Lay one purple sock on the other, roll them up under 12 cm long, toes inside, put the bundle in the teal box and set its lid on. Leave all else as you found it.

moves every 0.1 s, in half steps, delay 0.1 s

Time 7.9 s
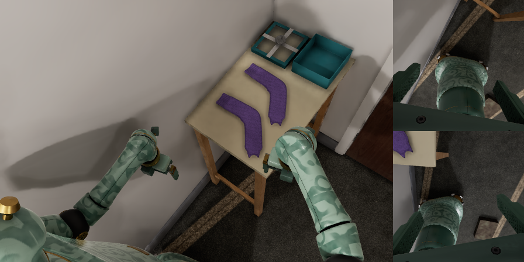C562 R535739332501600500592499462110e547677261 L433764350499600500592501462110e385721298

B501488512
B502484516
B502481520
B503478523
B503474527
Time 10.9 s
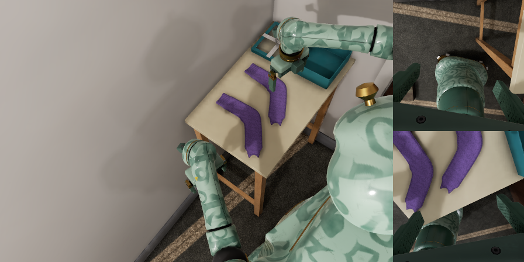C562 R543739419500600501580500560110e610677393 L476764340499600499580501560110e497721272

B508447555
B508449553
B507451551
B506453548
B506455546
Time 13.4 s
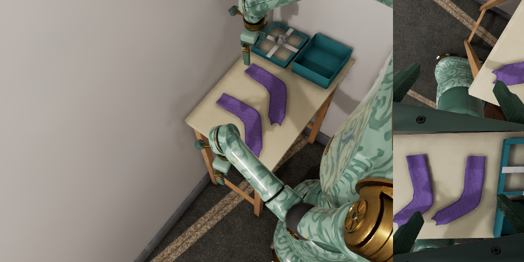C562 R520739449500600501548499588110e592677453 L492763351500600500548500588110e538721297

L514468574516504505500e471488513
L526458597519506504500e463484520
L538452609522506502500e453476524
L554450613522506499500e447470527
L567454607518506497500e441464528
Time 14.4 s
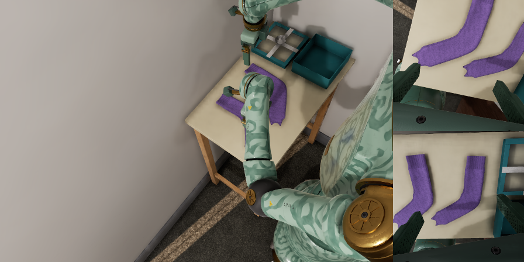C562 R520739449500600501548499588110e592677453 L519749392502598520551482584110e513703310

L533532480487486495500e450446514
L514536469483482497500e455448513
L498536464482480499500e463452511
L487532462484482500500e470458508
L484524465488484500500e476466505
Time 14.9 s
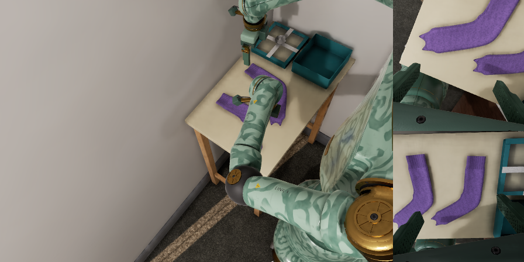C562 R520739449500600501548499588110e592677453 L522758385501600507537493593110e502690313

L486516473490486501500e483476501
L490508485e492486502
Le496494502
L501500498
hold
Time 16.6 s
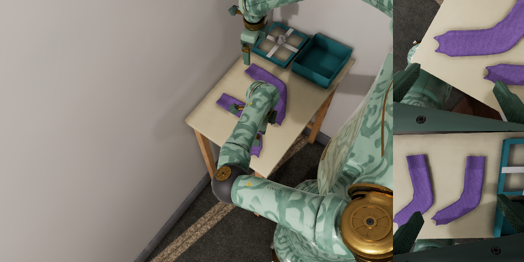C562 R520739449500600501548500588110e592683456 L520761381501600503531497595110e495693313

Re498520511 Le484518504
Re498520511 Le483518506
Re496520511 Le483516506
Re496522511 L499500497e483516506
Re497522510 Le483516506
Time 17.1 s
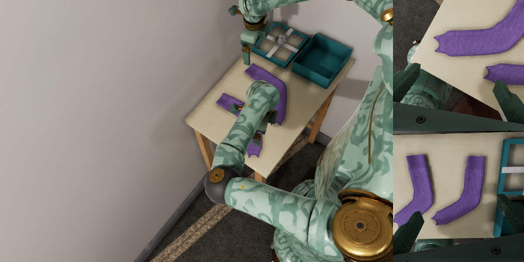C562 R520739449500600501548499588110e591688459 L520760381501600503531497595110e490697314

Re496520511 Le484516507
Re494520510 Le483514509
R500500500e495520509 Le485514510
Re496516507 L500502500e489512507
Re497510505 Le491508507
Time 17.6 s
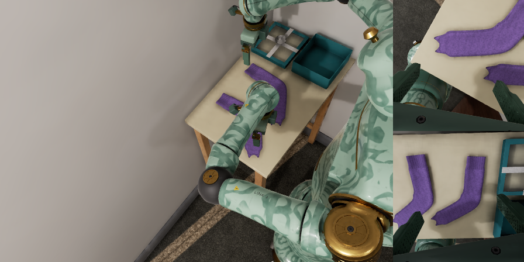C562 R520739449499600501548500588110e590694461 L519760381501600503531497595110e486701316

R501500498e497508505 Le492506505
Re498508503
L501500498
hold
hold
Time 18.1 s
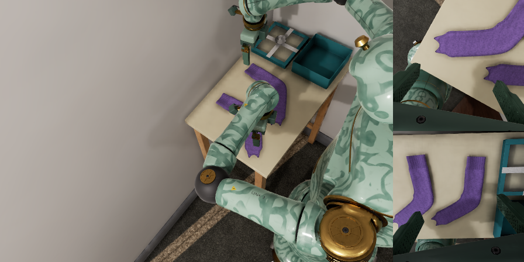C562 R520739449500600501548500588110e590695462 L519761381501600503531497595110e484702317

hold
hold
R502504508500484500500 L510502511500498500500
R504508516498468499500 L520502521500496500500
R506514522498460499500 L526504527500496500500
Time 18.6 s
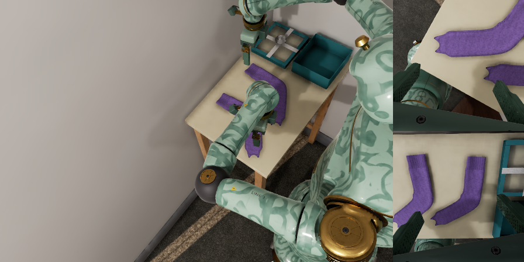C562 R520739450500600501541500591110e590696462 L521761382501600503530497595110e486702319

R504518521497460501500 L526504527500496500500
R504520521497460501500 L526506527500496500500
R504522521498462499500 L524506526502496501500
R504524521500462500500 L524508526503496499500
R505526519500460500500 L524508526
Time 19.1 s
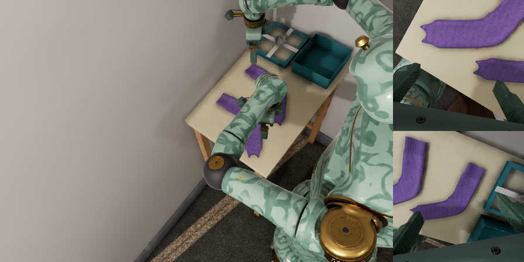C562 R521745456501600498506502600110e592700462 L527762390500600503527497596110e491702327

R504528521497460501500 L526508527500496500500e525514524
R504530521497462501500 L526508527500496500500
R504532521500462500500 L524510526502496501500
R503534518500460500500 L523510528503496499500
R503538518498460499500 L524512526
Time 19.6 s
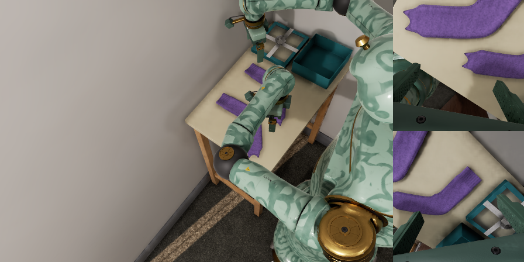C562 R522753461502600498470503595110e593706460 L534765397501600504523496597110e498705334

R504542521497462501500 L524514526500496500500
R506548522499462502500 L526516527500496500500
R505552519499462502500 L526516527503496499500
R505558519500460500500 L524516526503496499500
R505554519500464500500 L521516524
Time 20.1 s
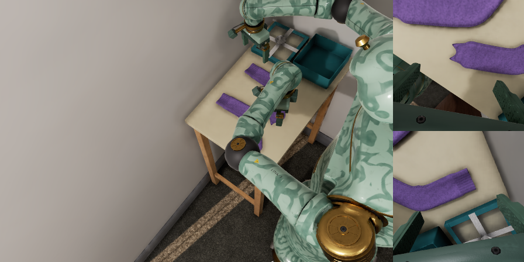C562 R523765467503600496439505579110e592713458 L540769404501600504520495598110e506708339

R503534511500476500500 L514510515
hold
R500500500
hold
hold
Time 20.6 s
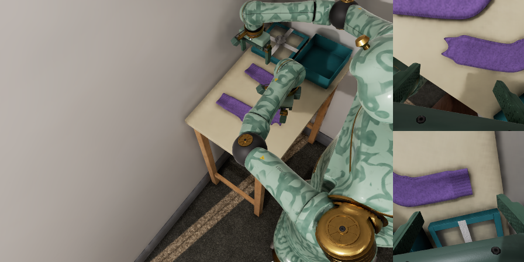C562 R523771469504600497428505569110e592715457 L542771407501600505519495598110e508708341

hold
R490518497500500500463 L489522496500498500464
R480536495500500500460 L479542492500498500460
R473546495500500500460 L471554490502500501460
R474546496500500500466 L473554491502500501461
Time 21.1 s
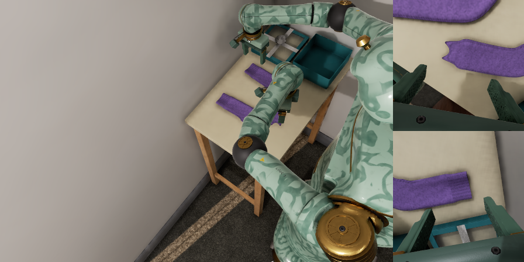C562 R521776469504600496428505569056e588718454 L539777406501600505518495598068e508713339

R485552498 L485556494
R497554498 L495554497
R503544499 L500544500
R501528498 L500530500
R500512500 L501514498
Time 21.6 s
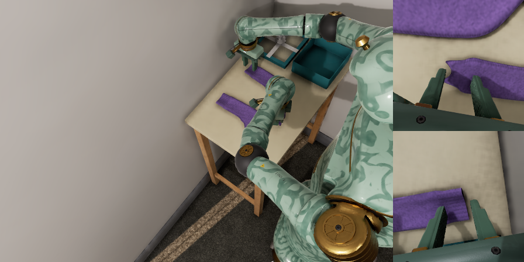C562 R518789469504600496428506569036e584723450 L536790405501600505519495598038e511719337

hold
hold
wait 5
L500500500
R501502498 L500504500
R501506498 L502506501
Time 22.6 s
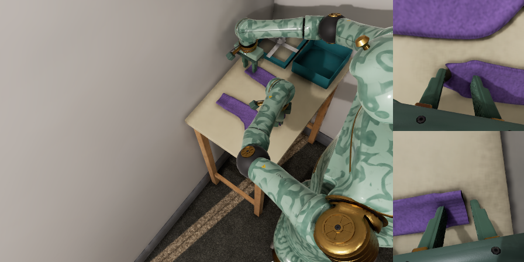C562 R518790469504600496428505569036e584723450 L536792405501600505519495598038e511720337

R501508498 L503506499
R501508498 L500506500
R501508498 L500506500
R500508500 L500506500
R500510500
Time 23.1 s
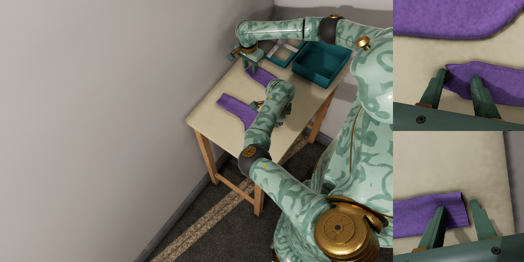C562 R518792468504600497428505569036e584724449 L536793405500600505519495598038e512720337

R501508498
hold
hold
hold
R503508495497500501490 L500506507501500498490
R506506490496500500464 L501506514501500498490
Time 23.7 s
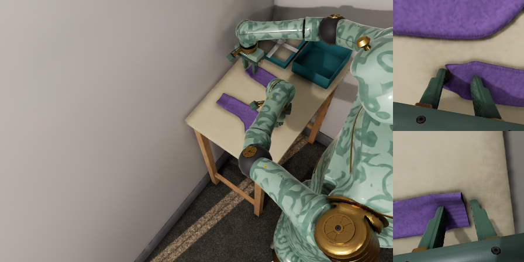C562 R518792468503600497428504569035e584724449 L536793405501600505519495598038e512720337

R509506489 L501506517503500499490
R508508495 L502506513503500499490
L502506508501500498490
L500506504501500498491
L499506502500500500490
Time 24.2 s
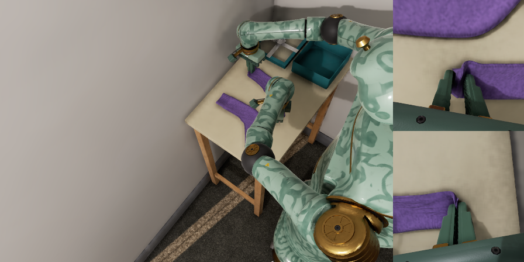C562 R519792467503600495428506569003e586724450 L537793408502600505518495598020e514720339

L498506499500500500490
L499506497500500500495
L498506499500500500495
hold
hold
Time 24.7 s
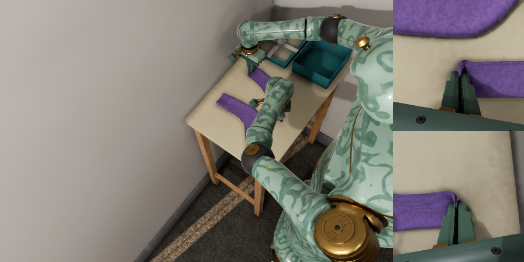C562 R519792467503600495428506569003e586724450 L537793408502600506518494598003e514720339

R505482499 L499482502
R505458496 L499458502
R500438496 L499438502
R499430490 L497432498
R495426481 L491428492
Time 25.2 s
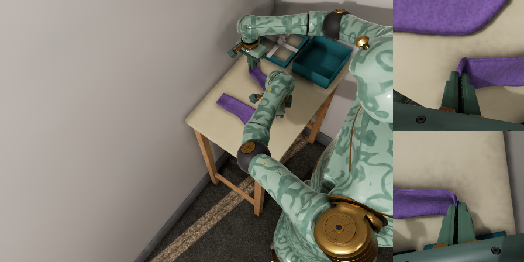C562 R520781465503600495428506569003e588720453 L536782408502600506518494598003e510715339

R490424473 L488424486
R485420463 L486420480
R482420459 L484424476
R490448471 L490450482
hold
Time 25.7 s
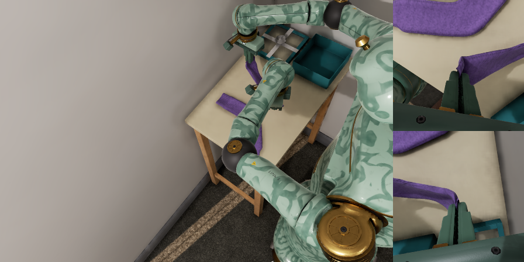C562 R516762457503600496428505569003e586713456 L533763404502600506518493598003e501705336

hold
hold
hold
hold
hold
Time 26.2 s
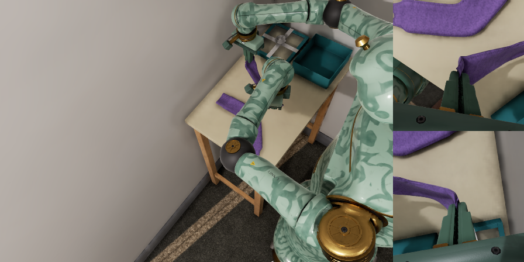C562 R516762457504600495428506569003e586713456 L533763404502600506518494598003e501704336

R499500497
hold
hold
hold
hold
R477498461501492498500 L485500466499492502500
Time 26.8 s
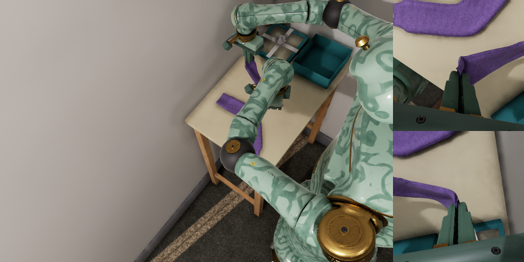C562 R516762457504600495428506569003e586713456 L533763404502600506518494598003e501704336

R455498422503486499500 L470500433499486502500
R449498409503482499500 L464500423499484502500
R457502423502484501500 L472502434500486500500
R467516441 L480516451498490499500
R473532456499496502500 L482532464
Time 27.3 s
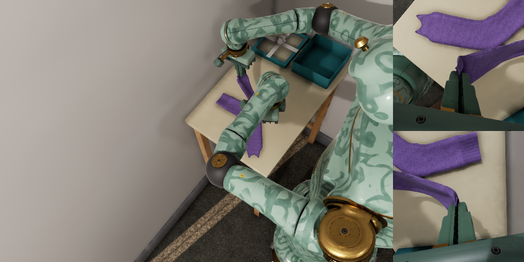C562 R506763439505600497420505560003e574715450 L526764389500600506507494600003e489704324

R470544468 L473544470
R463546476 L465546477
R462548482 L460548481
R463548485502500501500 L464548483
R468550488 L469552482
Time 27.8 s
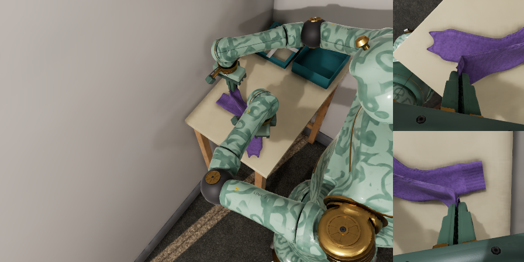C562 R497775433505600497420506560003e565720440 L518776383501600505506495600003e487711315

R471552490 L474554482
R474556494 L478556482
R479554497 L483554485
R487534499 L492534490
R496512500 L498512496
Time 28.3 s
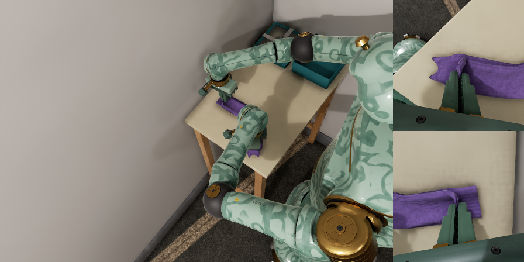C562 R490788431505600497420506560003e558724432 L512790378501600505507495600003e488719310

R500500500
hold
hold
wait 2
R502498501
hold
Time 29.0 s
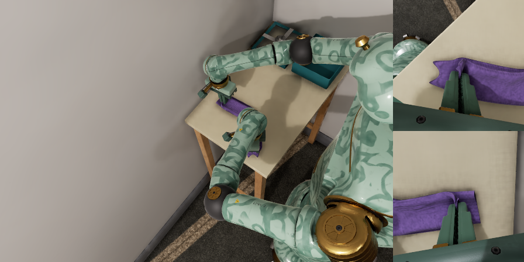C562 R489789431504600497420505560003e558724432 L512790378500600505506495600003e488719310

hold
R500500500
hold
R497500501500500500519 L500498496500500500519
R495498504 L501498491
R491498507500500500514 L499500486500500500531
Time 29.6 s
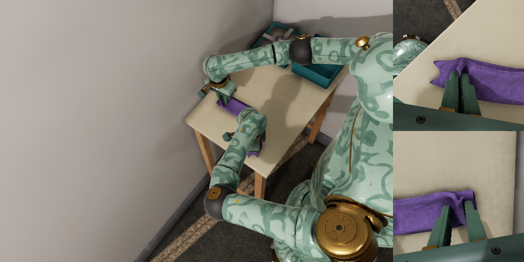C562 R489789431505600497420505560022e558723431 L512790377500600505506495600022e488719309

R488498509 L499500486
R490480508 L500482488
R496446502 L501450494
R502428497502504501500 L496428495
R509434489502514501500 L489420491499500502500
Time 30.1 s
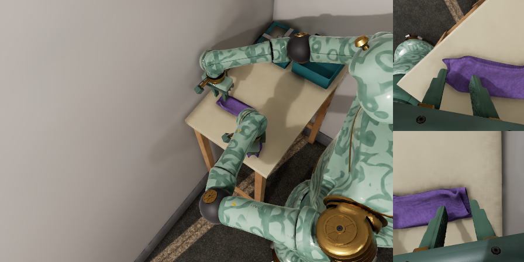C562 R487780432504600498421505561034e557720433 L511782375500600505507495600034e484714307

R518450469502522501500 L471424478e474454477
R533462445503530499500 L449424465497500501500
R545472429504534500503 L433432453497500501504
R548482424504534500500 L427442450
R546490427503536499509 L429454451497500498514
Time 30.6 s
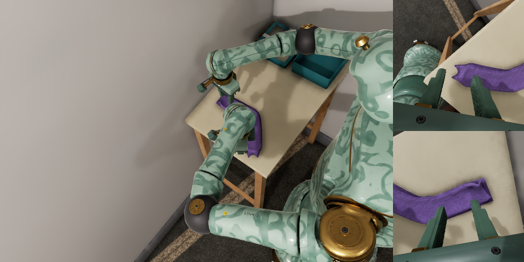C562 R495771419502600500439501579037e563720439 L498763366499600504507496600038e477701295

R544496431503536499500 L433462456
R541500431502536501510 L435468457497500501514
R540500433502536501500 L438472456
R542500434503536499509 L436474455497500501515
R543500432504536500500e493504491 L436476455497500501500e498490457
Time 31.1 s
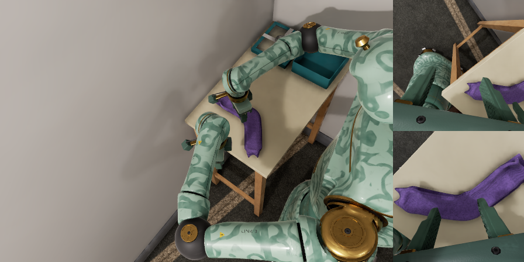C562 R506770401501600503468498595065e564720440 L481755354500600502507498600081e474694282

R543500432504536500510 L435480457497500501514
R543500432503536502500 L436484455497500501500
R540500433503536502509 L435486457497500501515
R543502432504538500500 L434492454497500501500
R534500446503530499500 L449496465
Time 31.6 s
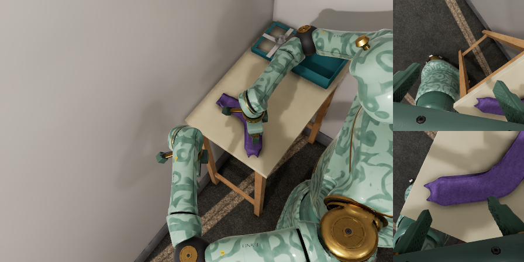C562 R516771383500600507500493600084e560720436 L464751343500600500507500600110e474693271

R518500474 L475498483
L495498497
hold
hold
hold
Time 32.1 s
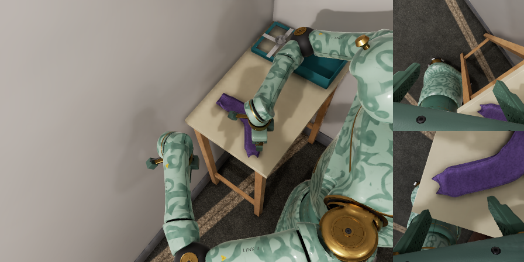C562 R519771380501600507506493600084e558719435 L460750340500600500507500600110e474692270

R481534489506504501474e492526470
R465568481511508502500
R472578484509506501500
R491566492
R501546498
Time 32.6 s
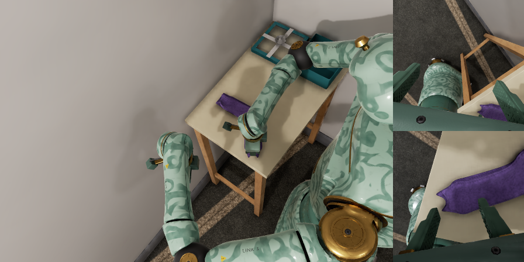C562 R513785377502599512510488599058e557728427 L460751340500600500507500600110e474692270

R502530501
R500514500
hold
hold
hold
R500502500
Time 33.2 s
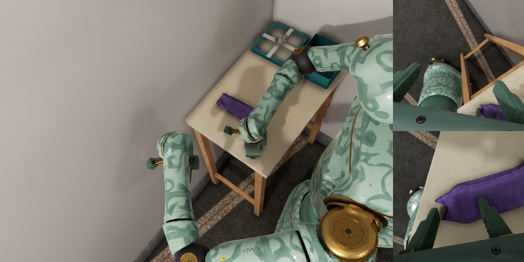C562 R514789377501599512510488599058e559730426 L460750340500600500507500600110e474692270

R500508500
R501510498
R501510498
R500510500
R500512500
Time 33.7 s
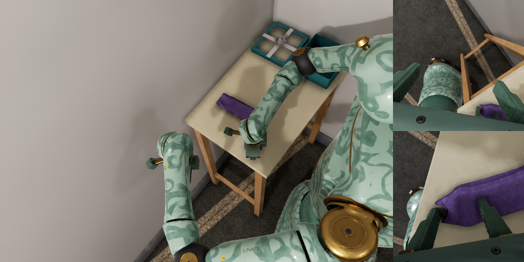C562 R513791377501599512510488599058e559731425 L460750340500600500507500600110e474692270

R500500500
hold
hold
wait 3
R502500501500500500484
R503502511
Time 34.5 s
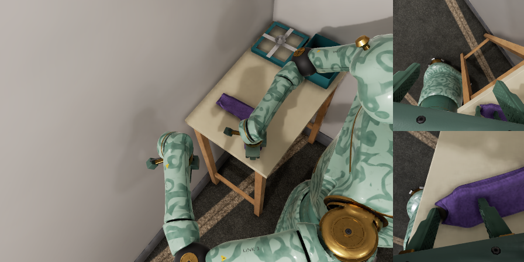C562 R513791377501599512510488599058e559731425 L460751340500600500507500600110e474692270

R504502521500500500468
R504504525
R504506521500500500490
R502504513502500501460
R502504504500500500500
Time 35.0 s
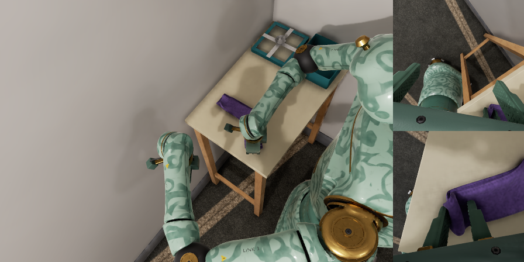C562 R514792383501599512510488599047e562731429 L461750341500600500507500600110e474692270

R500504500
hold
hold
hold
hold
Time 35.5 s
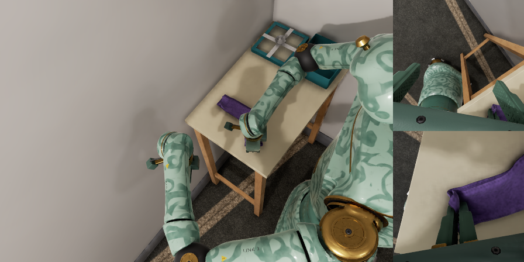C562 R514792382501599512510488599005e562731429 L460750340500600500507500600110e474692270

hold
hold
R502496504486500501500
R503486507471500502500
R503482511464500502500
R503480514463500504500
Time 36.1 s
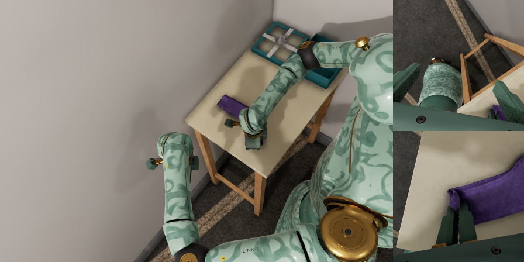C562 R514790384500600499510501599005e568731434 L460751340500600500507500600110e474692270

R503482514463500504500
R502484515465500505500
R500486519465500505500
R501488522463500504500
R503490523464500502500
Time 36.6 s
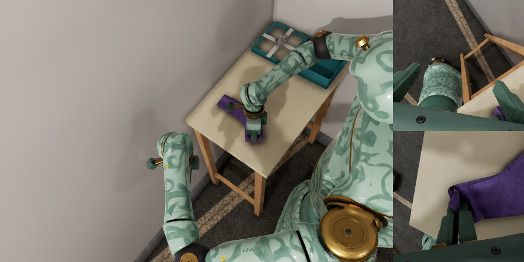C562 R515786388497594467509533594005e580732442 L460750340500600500507500600110e474692270

R503492523466500503500
R503496523465500505500
R503502523463500504500
R503512523464500502500
R502518520467500504500
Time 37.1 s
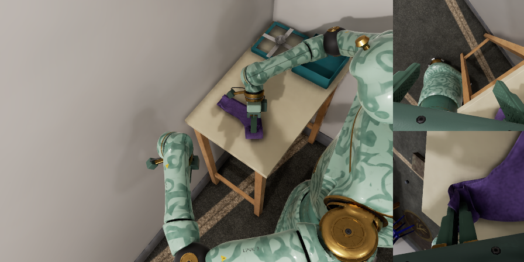C562 R515785394494579439507561579005e589734444 L460750340500600500507500600110e474692270

R500514512479502504500
R501506503493502500522
R500500500500500500500
hold
hold
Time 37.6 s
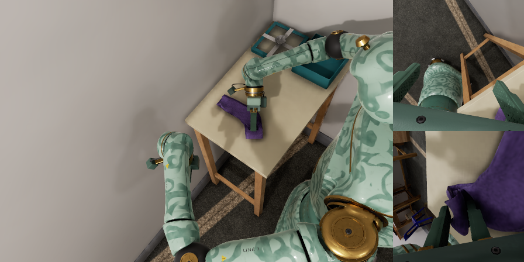C562 R515787396493570429507571570026e590735443 L460750340500600500507500600110e474692270

hold
hold
hold
R505488538
R509474571503500499505
R508464561510500499500
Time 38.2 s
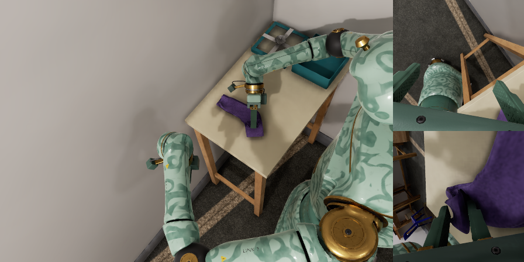C562 R516785403493571430507571570031e591733445 L460751340500600500507500600110e474692270

R505464526520500498509
R502460501532500498500
R503460490537498496509
R505468487540498496500
R506478485540500496512
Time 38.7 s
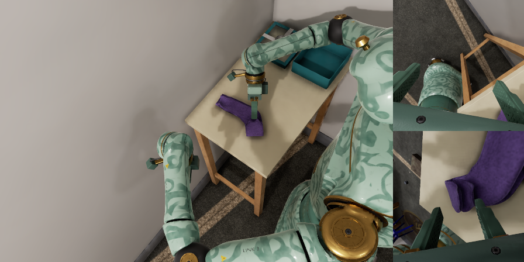C562 R517775405495587452508549587049e589724451 L460750340500600500507500600110e474692270

R507486481540500496500
R507488476540500496512
R509492473540500496500e452490488
R510494471540500496511e444490481
R510496467540498496500e438486475
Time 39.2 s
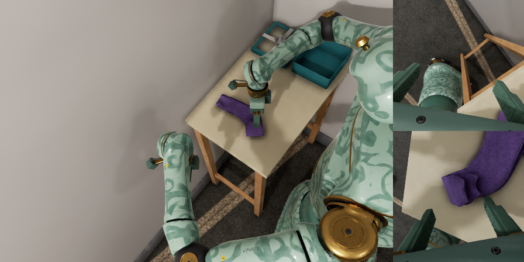C562 R519773399498599486510514598084e578720449 L460751340500600500507500600110e474693270

R510494467537498496500
R508496479523500497500
hold
hold
R500500500500500500500
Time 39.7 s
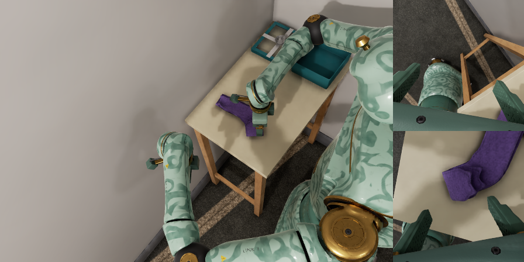C562 R520772395500600503510497599084e569718445 L460751340500600500507500600110e474692270

hold
hold
R492514498510500499477
R482528494519500500460
R476536490524500498460
